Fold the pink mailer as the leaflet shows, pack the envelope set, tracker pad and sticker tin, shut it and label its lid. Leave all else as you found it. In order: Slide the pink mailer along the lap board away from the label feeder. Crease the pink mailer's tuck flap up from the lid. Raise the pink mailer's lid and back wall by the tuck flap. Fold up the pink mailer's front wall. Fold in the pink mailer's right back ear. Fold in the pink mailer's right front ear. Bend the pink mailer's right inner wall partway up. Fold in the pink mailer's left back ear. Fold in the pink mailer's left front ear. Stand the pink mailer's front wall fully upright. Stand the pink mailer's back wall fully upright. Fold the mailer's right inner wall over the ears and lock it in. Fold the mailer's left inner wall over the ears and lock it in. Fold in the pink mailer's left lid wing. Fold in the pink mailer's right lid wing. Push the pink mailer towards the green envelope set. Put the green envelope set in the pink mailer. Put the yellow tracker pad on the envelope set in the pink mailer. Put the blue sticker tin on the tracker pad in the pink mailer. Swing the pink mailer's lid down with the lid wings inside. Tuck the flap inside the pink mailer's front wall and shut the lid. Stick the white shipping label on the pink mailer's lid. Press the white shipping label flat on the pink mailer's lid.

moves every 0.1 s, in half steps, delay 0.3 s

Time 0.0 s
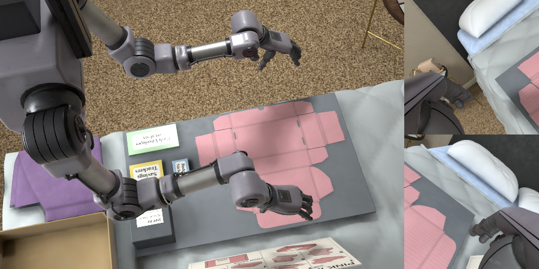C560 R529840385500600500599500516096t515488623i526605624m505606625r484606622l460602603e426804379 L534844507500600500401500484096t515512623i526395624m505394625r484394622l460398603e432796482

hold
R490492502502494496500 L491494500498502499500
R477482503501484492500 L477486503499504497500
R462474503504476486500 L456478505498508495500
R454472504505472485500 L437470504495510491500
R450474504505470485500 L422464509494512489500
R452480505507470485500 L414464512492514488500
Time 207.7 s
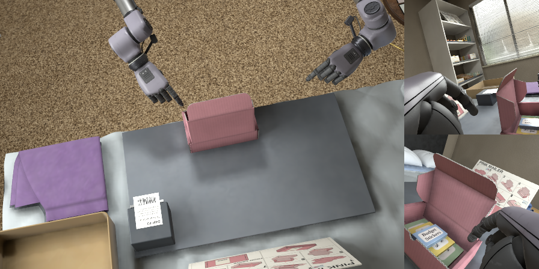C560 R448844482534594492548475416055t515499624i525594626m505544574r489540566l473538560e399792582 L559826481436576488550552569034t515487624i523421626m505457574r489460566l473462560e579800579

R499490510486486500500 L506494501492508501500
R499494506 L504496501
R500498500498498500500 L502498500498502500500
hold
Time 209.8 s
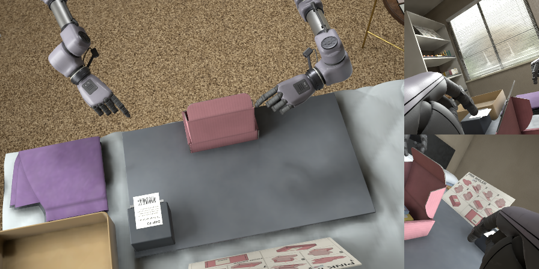C560 R408840468534592481557463427055t515499624i525594626m505544574r489540566l473538560e354783569 L521824457435575490559559555034t515487624i523421626m505457574r489460566l473462560e550798551

hold
hold
R511494493498494498500t500501500
R523488486497490494500t500505500i500496500
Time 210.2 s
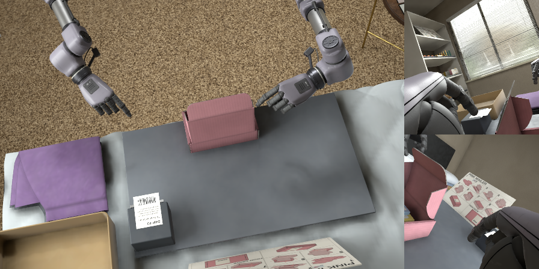C560 R408840469534592480557463427055t515499624i525594626m505544574r489540566l473538560e355783569 L522824457434575490559559555034t515487624i523421626m505457574r489460566l473462560e550798551

R532484481497486492500t500508500i499493500
R536484481497484492500t500510500i499490500
R549480472497476490500t500505500i499490500
R563474463495470486500t500505500i500496500
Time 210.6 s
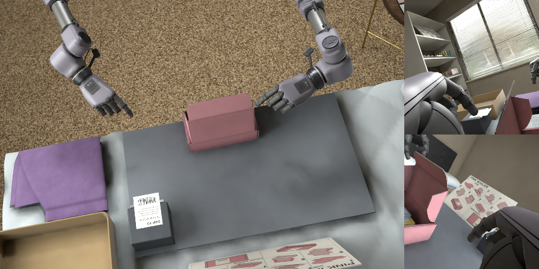C560 R411838467538591481560460430051t515502624i525592626m505544574r489540566l473538560e356785566 L522824457434575490559559555034t515487624i523421626m505457574r489460566l473462560e550798551

R572470458496468482500t500504500i500496500
R576472460498466482500
R576476460500466482500t500499500i500499500
R578478458500466482500t500504500i499495499m500500499r500500499l500500499
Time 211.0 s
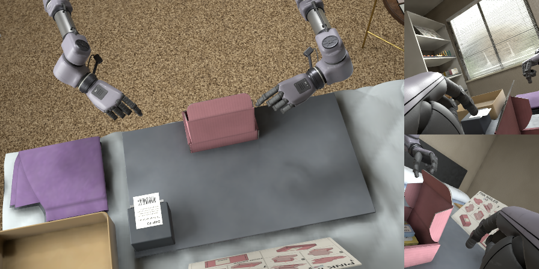C560 R421834462546587485567454441039t515509624i524582626m505544574r489540566l473538560e361790559 L522824457434575490559559555034t515487624i523421626m505457574r489460566l473462560e550798551

R582480461500466482500t500499500i500499500m500500501r500499500l500500499
R585484465502470482500t500499500i500499500m500500501l500500501 L498502502
R586488477501476486500t500501500i500502500r500500501l500500501 L487508515494498501500
R577496490501484492500t500502500i500501500 L476516524488496503500
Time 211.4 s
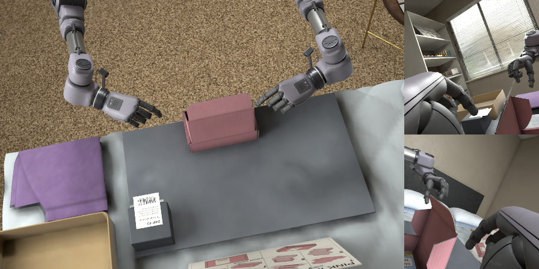C560 R437829454560580497572444459035t515511624i523579626m505544574r489540566l473538559e376798542 L522824457434575490559559555034t515487624i523421626m505457574r489460566l473462560e550798551

R562516505 L458532523
R549532510 L449540506496500502500
R541536511500500500500 L448538494
R533532513496498500500 L458532498496502498500
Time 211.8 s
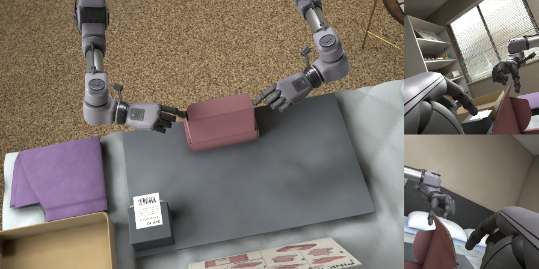C560 R455826449567573508572437472033t515513624i523579625m505544575r489540566l473538560e394801529 L519825459434574486558562553034t515487624i523421626m505457574r489460566l473462560e549799555

R518524524486494497500 L473522516484506497500
R501516534474490494500 L485518531474508496500
R493516542468490493500 L493516540470510497500t500499500
R493518540468490493500 L493518540468510497500i500500499
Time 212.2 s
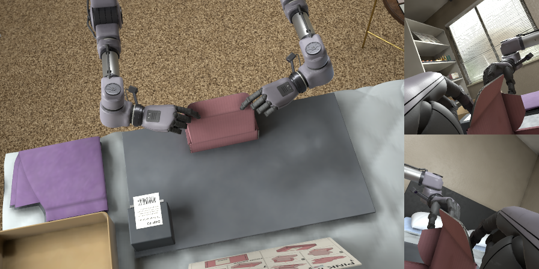C560 R465833452568573508572436474033t515513624i523579626m505544575r489540567l473538560e403803531 L508833460434573483558564550034t515488624i523421626m505457574r489460566l473462560e539802556

R493520536470490494500 L493520536468510495500i500501499
R493522534470490494500 L493522534468510495500
R495526534470490494500 L493524534470512494500t500499500
R495528532468488495500 L495528532470512494500
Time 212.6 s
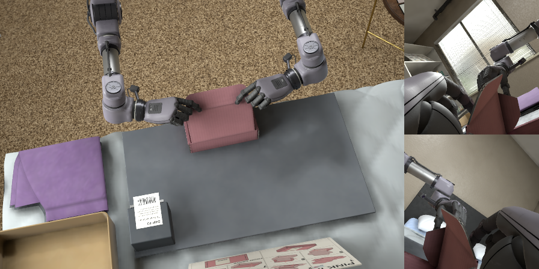C560 R464836459571571499570429492034t515513624i523580626m505544575r489540567l473538560e401804536 L507836466434570473562571533034t515487624i523420626m505457574r489460566l473462560e539803561

R496530528468488497500 L496530528470510494500
R496528524472490498500i500498500 L496530526470510494500
R497518516482494498500 L497518516482506495500t500499500i500502501
R499508506
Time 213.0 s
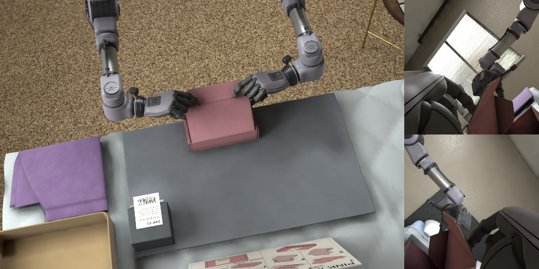C560 R463841465574566489567427514034t515513624i524580626m505544575r489540567l473538560e399804540 L506841473435566463567573512034t515487624i524420625m505457574r489460566l473462560e540803566

L500500500
Ri500498500 Li500502500
hold
hold
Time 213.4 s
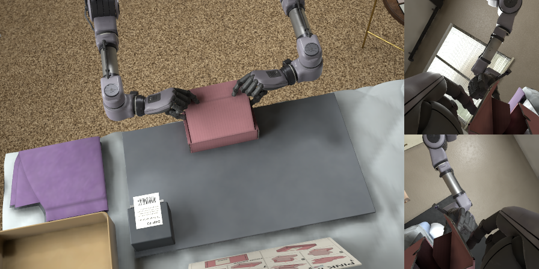C560 R462845468576563483565429527034t515513624i523580626m505544575r489540567l473538560e398804541 L505845476435563457570571499034t515487624i523420626m505457574r489460566l473462560e539804567

hold
hold
Ri500498500 Li500502499
R502502500
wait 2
Lt501498500
R496498504
R485492511t501501500
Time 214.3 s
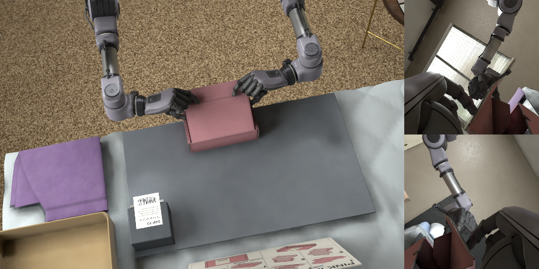C560 R463845468576563484565429527033t515513624i523580626m505544575r489540567l473538560e399804541 L505845476435563457570571499033t515487624i523421625m505457574r489460566l473462560e539804567

R475488510
R474484498t500501500 Li500501501
R480480480t499500500i500501500
R481476466 Lt500499500
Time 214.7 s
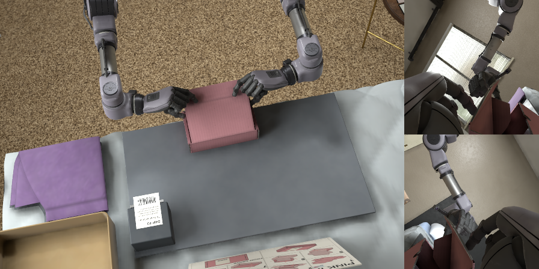C560 R460844470576563484565429527032t516514624i523578626m505544575r489540567l473538560e396804543 L505845476435563457570571499033t515486624i523421625m505457574r489460566l473462560e539804567

R481482458504498500500
R483492458508496505500
R487502461513494509500
R489508467521492516500
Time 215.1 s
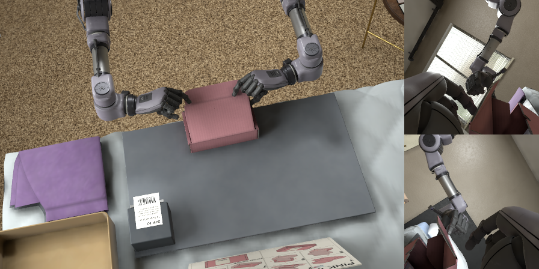C560 R456840465576563484565429527032t515514624i523579626m505544575r489540567l473538560e393803540 L505845476435563457570571499033t515486624i523420626m505457574r489460566l473462560e539804567

R490512471526490522500 Lt500500499i500502499
R494516475530490527500
R496518480530490527500 Lt499500500
R498516482530490527500
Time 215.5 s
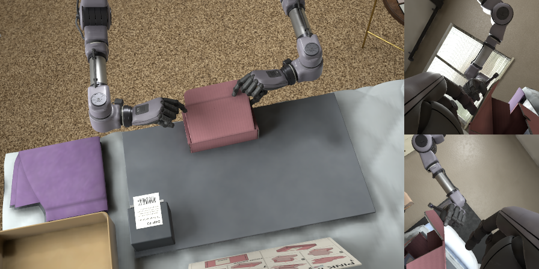C560 R453841458571571495570432522032t515514624i523579626m505544575r489540567l473538560e394801529 L505845476435563457570571499033t515486624i523420626m505457574r489460566l473462560e539804567

R496518482530492529500
R497518484530494529500
R497518486528496528500
R499518486524496526500
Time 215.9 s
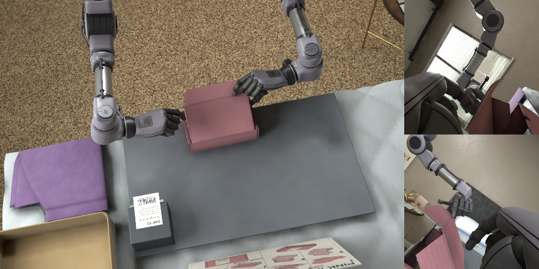C560 R452845454556581517580442513032t515514624i523579626m505544575r489540567l473538560e400798518 L505845476435563457570571499033t515487624i523421625m505457574r489460566l473462560e539804567

R499516488518498522500
R499510492515498517500
R498508496511498513500
R498508496509500511500
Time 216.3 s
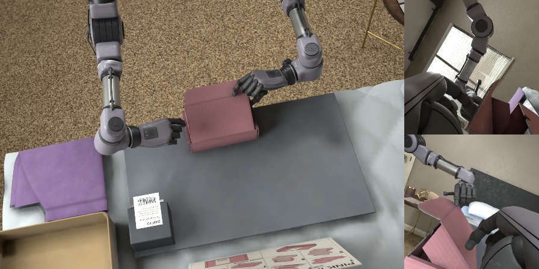C560 R451849452539585534590457506032t515514624i523579626m505544575r489540567l473538560e407794507 L505845476435563457570571499033t515487624i523420625m505457574r489460566l473462560e539804567

R500506496505500508500
Lt501500500i500502500
Li500502501
hold
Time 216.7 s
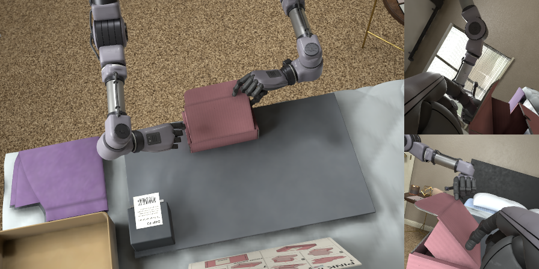C560 R450851451531586542594465503032t515514624i523579626m505544575r489540567l473538560e411790501 L505845476435563457570571499033t515487624i523420625m505457574r489460566l473462560e539804567

hold
Rt505502501i500504500
Rt530517499i502519498m500502516r500499506l500500501
Rt550540486i504542489m500527544r500507531l500499513
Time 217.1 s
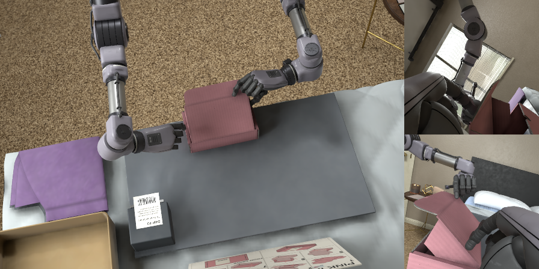C560 R450851451530586542594466504032t515514624i523579626m505544575r489540567l473538560e411790501 L505845476435563457570571499033t515487624i523421626m505457574r489460566l473462560e539804567

Rt548560468i505551478m500578544r497547552l496523540
Rt518568456i504539478m500599514r492598528l487567536 Li500502499
Rt491552464i502519486m500581481r492590502l483582509
Rt484528481i501509491m500538477l487560485
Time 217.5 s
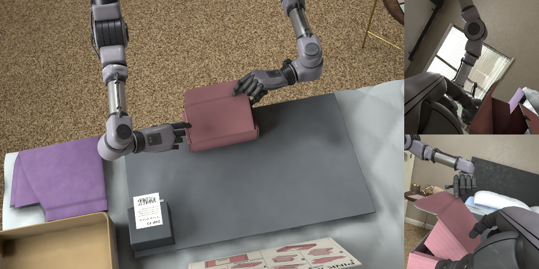C560 R450851451530586542594466504029t557539618i526610620m505556609r489541588l473536569e411790501 L505845476435563457570571499033t515487624i523421626m505457574r489460566l473462560e539804567

Ri501506494m500512488r499512491 Lt499500500
Rt494505498r499509492l499507493
Rm500501499l501497504
Rl501497504
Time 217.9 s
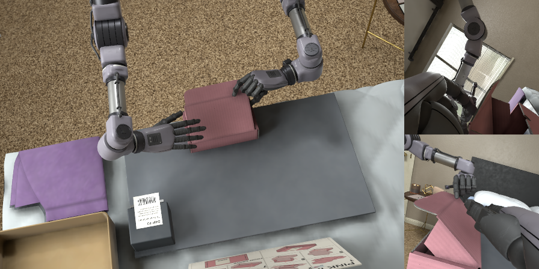C560 R450851451530586542594466504031t560600577i530640600m505652604r481637605l457619589e411790501 L505845476435563457570571499033t515487624i523421625m505457574r489460566l473462560e539804567

hold
Rl501495505 Lt500499500
Rl501494505
Rl501494505
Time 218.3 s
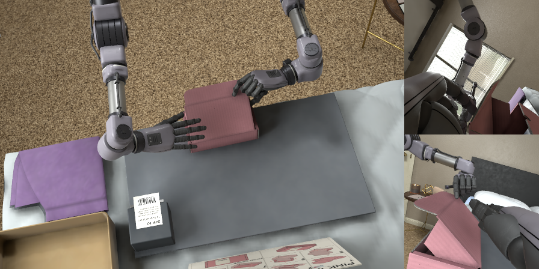C560 R450851451530586542594466504030t556603575i530644597m505654602r480644599l457618590e411790501 L505845476435563457570571499033t515487624i523421625m505457574r489460566l473462560e539804567

Rl501495504 Li500501500
Lt501499500
Rl501496503
Rl501496503
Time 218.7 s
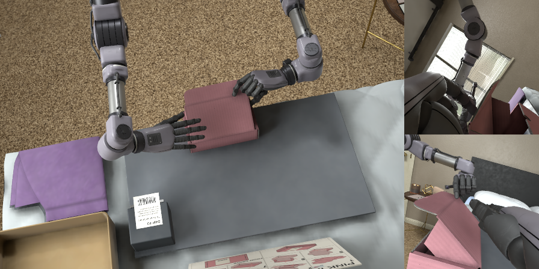C560 R450851451530586542594466504030t556603575i530644597m505654602r480644599l458612596e411790501 L505845476435563457570571499033t515487624i523421625m505457574r489460566l473462560e539804567

Rl501496503
Rl501496503
Rl501496503
R506502502l501495503
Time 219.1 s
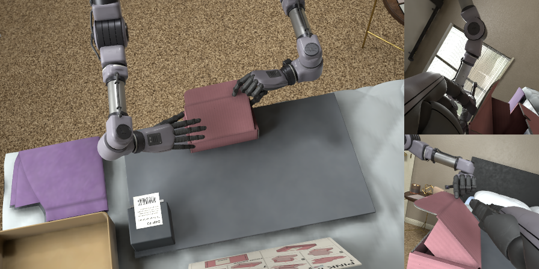C560 R450851451530586542594466504030t556603575i530644597m505654602r480644599l459607600e411790501 L505845476435563457570571499033t515487624i523420625m505457574r489460566l473462560e539804567

R518508505l501494504
R535514509l501494503
R553522512l501493503 Li500502501
R569528518l501495502 Lt500499501
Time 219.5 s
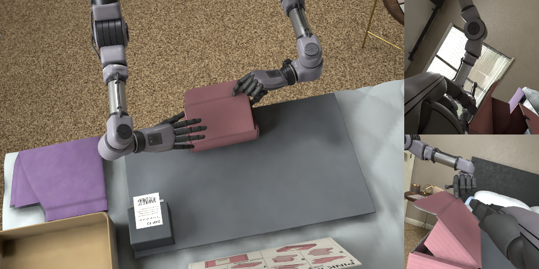C560 R451851451530586542594466504030t556603575i530644597m505654602r480644599l460601604e412790501 L505845476435563457570571499033t515487624i523420625m505457574r489460566l473462560e539804567

R574536524
R568540526 Li500502500
R552540524
R532534523 Lt500500499i500502499
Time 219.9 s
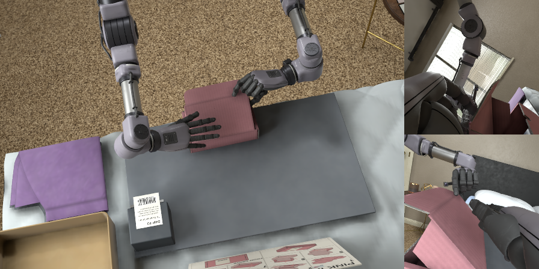C560 R463856454530586542594465504030t556603575i530644597m505654602r480644599l463590609e418790502 L505845476435563457570571499033t515487625i523420626m505457574r489460566l473462560e539804567

R516532521
R507524517 L503498506
R501512508 L511490517
L519482532i500499500
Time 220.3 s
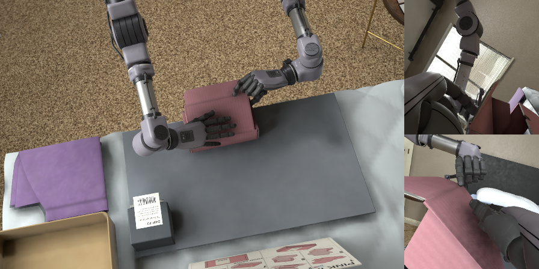C560 R473864460530586542594466504030t556603575i530644597m505654602r480644599l463590609e425788501 L505845476435563457570571499033t515487625i523421626m505457574r489460566l473462560e539804567

L524480550
L521482560
L511486561i500499500
L495492558504500500500
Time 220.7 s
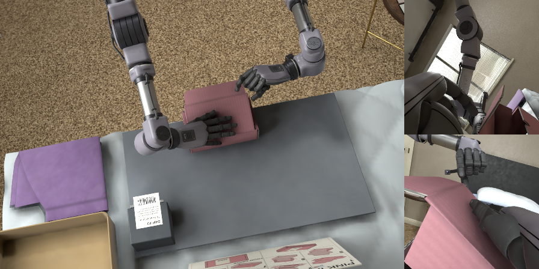C560 R473866461530586542594465503030t556604575i530644597m505654602r480644599l463590609e426788501 L508842481436563457570571499032t515486624i523422625m505457574r489460566l473462560e542803571

L479498554510500501500
L463500553518500502500
L452500550526500502500
L442502547534498503500
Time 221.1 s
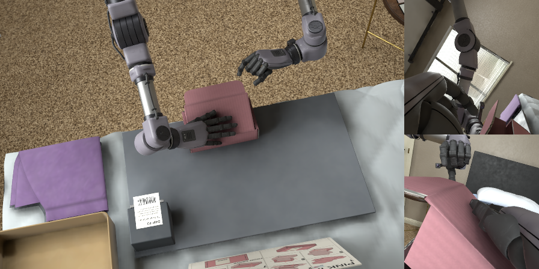C560 R473866461530585542594465503030t556604575i530644597m505654602r480644599l463590609e426788501 L509840493436564458571571501033t515486624i523421625m505457574r489460566l473462560e548800584

L438502543536498503500
L437502539538498503500
L439502535536498503500
L443502529532496503500
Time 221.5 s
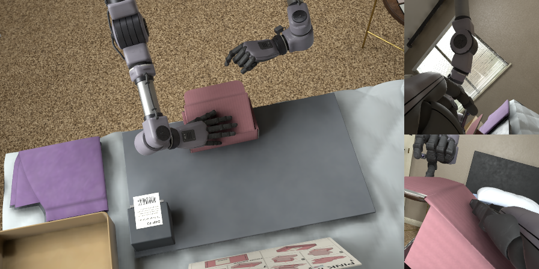C560 R473866461530586542594465503030t556604575i530644597m505654602r480644599l463590609e426788501 L498840504435570471569570516033t515486624i523421625m505457574r489460566l473462560e540800594

L454502524526498502500
L464502517520498502500
L475502512514498501500
L481502510510500501500
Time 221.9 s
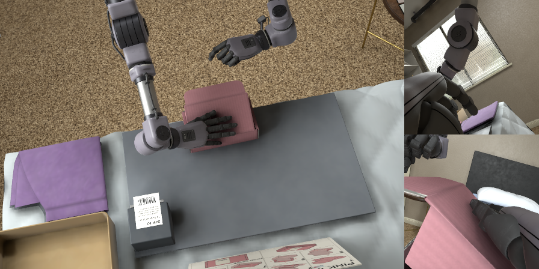C560 R473866461530586542594465503030t555604575i530644597m505654602r480644599l463590609e426788501 L486841511434574487567566534033t515486624i523421625m505457574r489460566l473462560e524801599

L483500509508500501500
L488500505506498501500
L494500503
hold
